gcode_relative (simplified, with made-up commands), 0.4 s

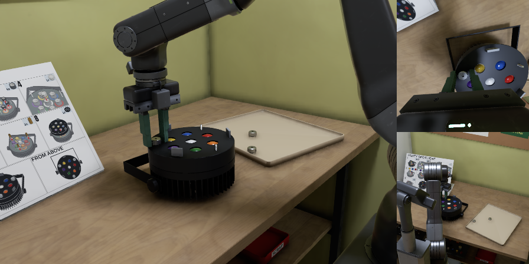R 553 165 118, 1 0 -100, -17 -99 0, 32. Base. Camera -49 677 414, 64 -69 -34, -74 -67 -4

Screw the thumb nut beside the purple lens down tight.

G91 G1 X-0.2 Y-0.3 Z-0.6 A0.2 B0.4 C47.1 S31.7
